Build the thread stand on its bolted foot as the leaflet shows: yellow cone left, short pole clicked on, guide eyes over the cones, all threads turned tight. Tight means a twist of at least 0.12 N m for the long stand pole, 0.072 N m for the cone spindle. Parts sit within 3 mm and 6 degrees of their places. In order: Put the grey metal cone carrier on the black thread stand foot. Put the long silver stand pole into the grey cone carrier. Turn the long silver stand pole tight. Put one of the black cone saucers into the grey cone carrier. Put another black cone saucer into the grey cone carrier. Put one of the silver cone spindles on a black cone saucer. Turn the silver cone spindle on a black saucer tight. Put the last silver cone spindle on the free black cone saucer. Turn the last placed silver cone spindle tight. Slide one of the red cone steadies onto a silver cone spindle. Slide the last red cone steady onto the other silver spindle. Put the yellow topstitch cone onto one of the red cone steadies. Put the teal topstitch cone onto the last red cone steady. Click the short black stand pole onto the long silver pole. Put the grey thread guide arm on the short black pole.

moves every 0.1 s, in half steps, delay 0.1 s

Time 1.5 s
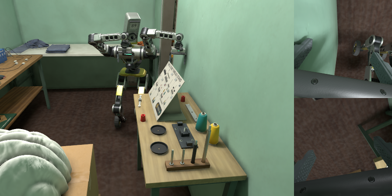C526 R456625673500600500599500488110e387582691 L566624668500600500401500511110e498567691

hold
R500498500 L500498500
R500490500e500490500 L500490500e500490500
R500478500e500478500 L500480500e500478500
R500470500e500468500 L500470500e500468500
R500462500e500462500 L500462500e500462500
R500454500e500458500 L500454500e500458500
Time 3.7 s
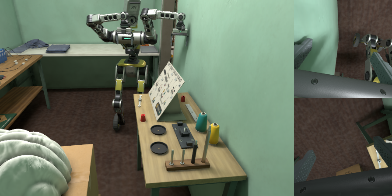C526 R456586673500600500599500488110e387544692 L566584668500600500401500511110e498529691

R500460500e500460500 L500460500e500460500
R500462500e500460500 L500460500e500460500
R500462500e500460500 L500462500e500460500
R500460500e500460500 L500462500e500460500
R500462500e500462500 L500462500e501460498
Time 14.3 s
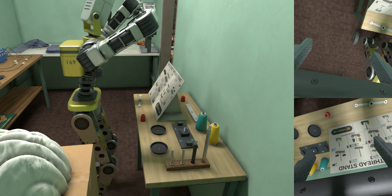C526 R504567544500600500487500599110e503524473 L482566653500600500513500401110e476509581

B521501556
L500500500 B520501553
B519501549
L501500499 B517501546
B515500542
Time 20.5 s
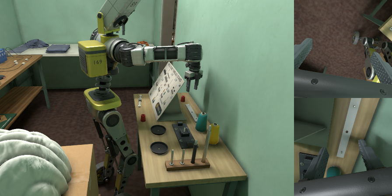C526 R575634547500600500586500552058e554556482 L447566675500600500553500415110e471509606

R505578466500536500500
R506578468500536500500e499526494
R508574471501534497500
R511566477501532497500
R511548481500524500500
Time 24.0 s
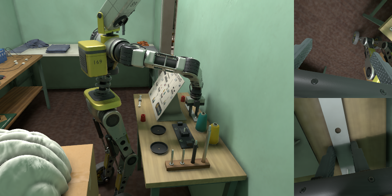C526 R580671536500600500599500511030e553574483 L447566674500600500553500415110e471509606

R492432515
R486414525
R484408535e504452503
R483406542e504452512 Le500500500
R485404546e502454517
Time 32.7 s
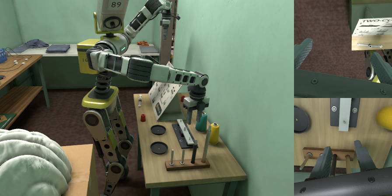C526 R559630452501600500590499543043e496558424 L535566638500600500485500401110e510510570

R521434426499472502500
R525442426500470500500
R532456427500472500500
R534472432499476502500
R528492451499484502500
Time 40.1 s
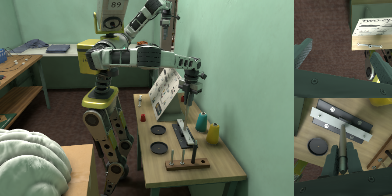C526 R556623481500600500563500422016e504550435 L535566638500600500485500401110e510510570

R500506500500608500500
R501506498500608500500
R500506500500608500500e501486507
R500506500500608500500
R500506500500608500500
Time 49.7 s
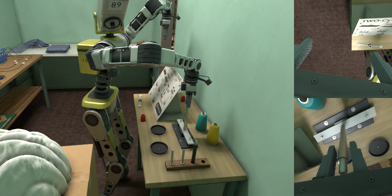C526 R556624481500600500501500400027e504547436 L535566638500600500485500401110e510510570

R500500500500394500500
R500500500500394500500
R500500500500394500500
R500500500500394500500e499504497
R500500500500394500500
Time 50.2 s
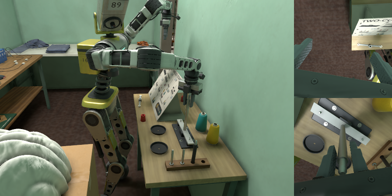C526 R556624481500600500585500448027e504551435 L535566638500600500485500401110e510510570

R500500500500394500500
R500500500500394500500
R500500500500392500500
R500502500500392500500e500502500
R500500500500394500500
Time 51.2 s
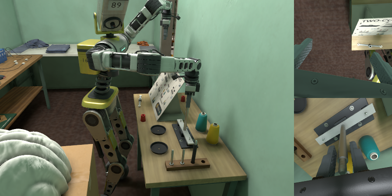C526 R556624481500600500510500599027e504555434 L536566638500600500485500401110e510510570

R500500500500400500500
R502500501500438500500
R500502500500478500500
hold
R500500500500500500474
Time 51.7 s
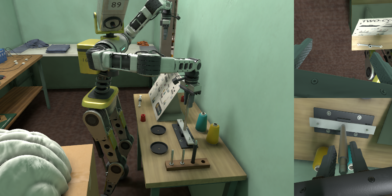C526 R556624481500600500453500589027e504556433 L536566638500600500485500401110e510510570

hold
hold
hold
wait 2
R500500500500546500500
R500500500500590500500
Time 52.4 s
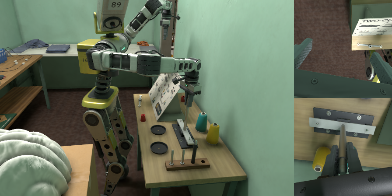C526 R556624481500600500454500589016e504556433 L535566638500600500485500401110e510510570

R500500500500606500500
R500500500500606500500e499488502
R500500500500606500500
R500500500500606500500
R500500500500606500500
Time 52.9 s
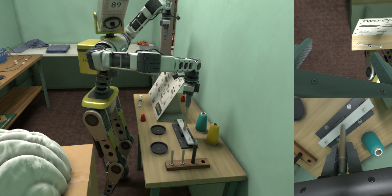C526 R556624481500600500544500590016e504554434 L535566638500600500485500401110e510510570

R500500500500606500500
R500500500500608500500e499488502
R500500500500608500500
R500500500500606500500
R500500500500606500500
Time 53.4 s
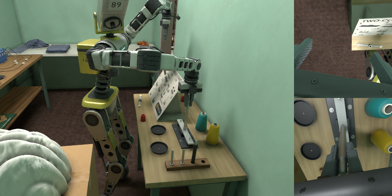C526 R556624481500600500599500510016e504552434 L535566638500600500485500401110e510510570

R500500500500606500500
R502500501500606500500e500488504
R502500501500606500500
R502500501500608500500
R502500501500608500500
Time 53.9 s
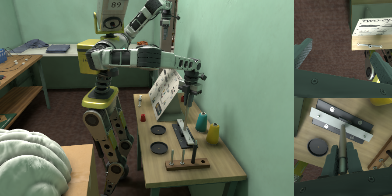C526 R556624481500600500562500422016e504550435 L535566638500600500485500401110e510510570

R502500501500606500500e500488504
R503500499500606500500
R503500499500606500500
R503500499500608500500
R503500499500608500500e499484506
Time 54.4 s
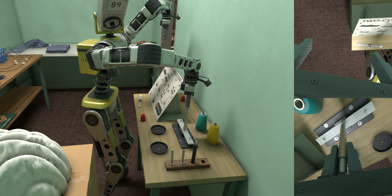C526 R556624481500600500467500406016e504548436 L535566638500600500485500401110e510510570

R503500499500606500500
R503500499500606500500
R501500498500606500500
R501500498500608500500
R501500498500608500500e502482512
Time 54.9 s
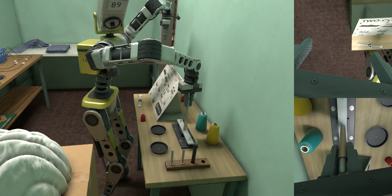C526 R556624481500600500402500478016e504544438 L535566638500600500485500401110e510510570

R501500498500598500511
R501500498500562500500
hold
hold
R499500502500492500500
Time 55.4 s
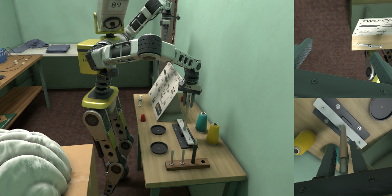C526 R556624481500600500411500545027e504541439 L536566637500600500485500401110e510510570

R499500502500456500500
R500500500500414500500
R501500498500396500500
R500500500500394500500
R500500500500394500500
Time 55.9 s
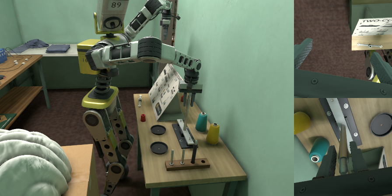C526 R556624481500600500400500493027e504544438 L535566638500600500485500401110e510510570

R500500500500394500500
R500502500500394500500e501506498
R500500500500394500500
R500500500500392500500
R500500500500392500500
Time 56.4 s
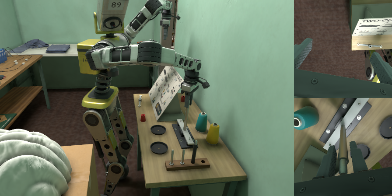C526 R556624481500600500452500412027e504547436 L535566638500600500485500401110e510510570

R500500500500394500500
R500500500500394500500
R500500500500394500500
R500500500500394500500e499504497
R500500500500394500500
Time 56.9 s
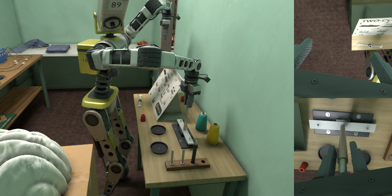C526 R556624481500600500549500413027e504550435 L535566638500600500485500401110e510510570

R500500500500394500500
R500500500502392501500
R500500500502392501500
R500500500500394500500e497502497
R500502500500394500500
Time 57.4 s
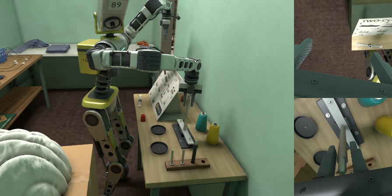C526 R556624481500600500600500496027e504553434 L535566638500600500485500401110e510510570

R500500500500394500500
R500500500500394500500
R500500500500394500500
R500500500500394500500e500500500
R500500500500394500500
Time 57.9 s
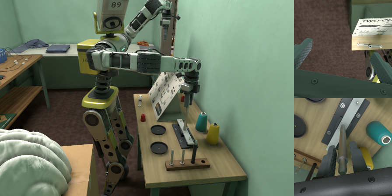C526 R556624481500600500557500582027e504555433 L535566638500600500485500401110e510510570

R500500500500392500500
R500500500500392500500
R500500500500402500500
R500500500500438500500
hold
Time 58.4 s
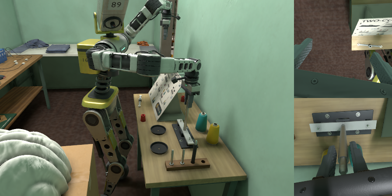C526 R556624481500600500463500593027e504556433 L535566638500600500485500401110e510510570

hold
R500500500500500500474
hold
hold
hold
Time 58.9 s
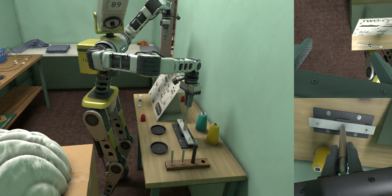C526 R556624481500600500453500588016e504556433 L535566638500600500485500401110e510510570

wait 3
R500500500500546500500
R500500500500590500500e501492503
R500500500500606500500
R500500500500606500500
R500500500500606500500
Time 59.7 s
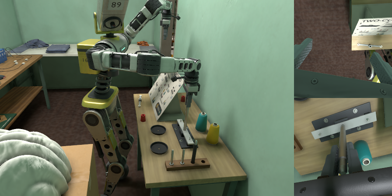C526 R556624481500600500505500600016e504555433 L535566638500600500485500401110e510510570

R500500500500606500500e499488502
R500500500500606500500
R500500500500606500500
R500500500500608500500
R500500500500608500500
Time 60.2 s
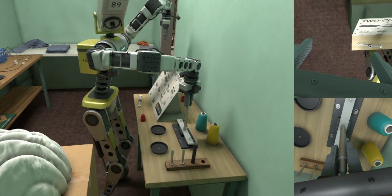C526 R556624481500600500587500549016e504553434 L535566638500600500485500401110e510510570

R500500500500606500500e500486504
R500500500500606500500
R500500500500606500500
R502500501500606500500
R502500501500608500500
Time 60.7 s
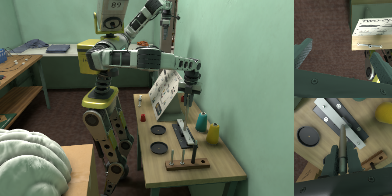C526 R556624481500600500588500452016e504551435 L535566638500600500485500401110e510510570

R502500501500608500500
R502500501500606500500e500486504
R502500501500606500500
R502500501500606500500
R503500499500606500500
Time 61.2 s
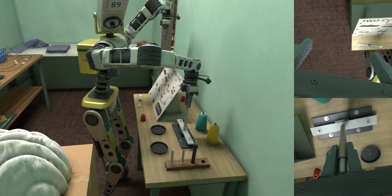C526 R556624481500600500506500400016e504549436 L535566638500600500485500401110e510510570

R503500499500608500500
R503500499500608500500e499484506
R503500499500606500500
R501500498500606500500
R501500498500606500500
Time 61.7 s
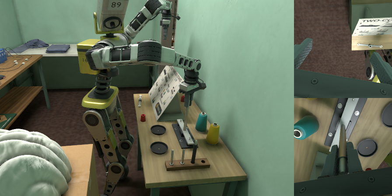C526 R556624481500600500419500442016e504546437 L535566638500600500485500401110e510510570

R501500498500608500500
R501500498500608500500e502482512
R501500498500600500511
R501498498500562500500
hold
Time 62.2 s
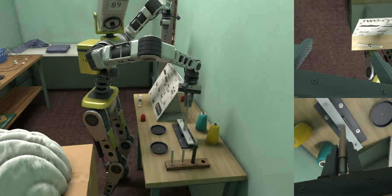C526 R556624481500600500407500536023e504542439 L535566638500600500485500401110e510510570

hold
R499502502500492500500
R499502502500456500500
R500500500500416500500
R501500498500398500500
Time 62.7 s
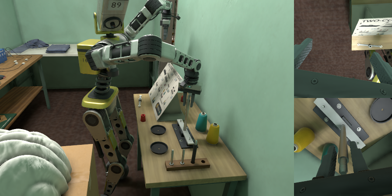C526 R556624481500600500405500532027e504542439 L535566638500600500485500401110e510510570

R500500500500396500500
R500500500500394500500
R500500500500394500500
R500500500500396500500e501506498
R500500500500396500500
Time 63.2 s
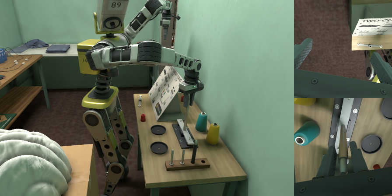C526 R556624481500600500421500439027e504547436 L535566638500600500485500401110e510510570

R500500500500394500500
R500502500500394500500
R500500500501394498500
R500500500501396498500
R500500500500396500500e499504497
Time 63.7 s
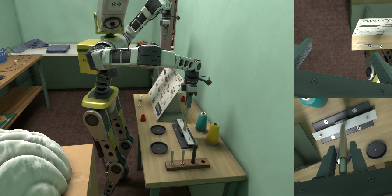C526 R556624481500600500509500400027e504549435 L536566638500600500485500401110e510510570

R500500500500394500500
R500500500500394500500
R500500500500396500500
R500500500500396500500
R500500500500394500500
